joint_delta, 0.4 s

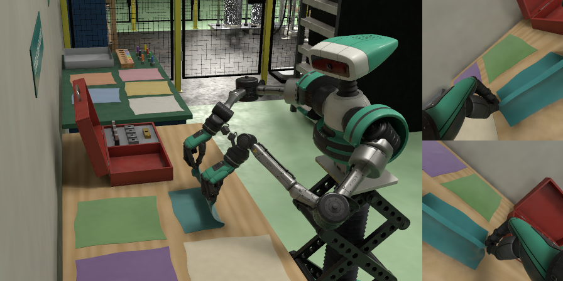R joints 89 46 -83 107 -128 76 -116, 563 -126 114, 0 -1 -100, 100 -1 0, 0, tips 13 39 125, 24 47 125, 7 50 126, -10 43 56, -22 42 51. L joints 56 29 -42 107 29 -94 45, 559 104 114, -1 0 -100, -100 1 1, 0, tips 15 -41 125, 21 -51 126, 6 -47 125, -10 -43 56, -22 -42 51. Torso joints 229. Base. Camera 952 1464 951, -25 -88 -41, -96 26 2

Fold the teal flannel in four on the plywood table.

R475459484406476442475500t505532485i495486493m497486492r500500500l500500500 L504482475410480576487501t503468484i498517493m499512493r500500500l500500500 B500500500
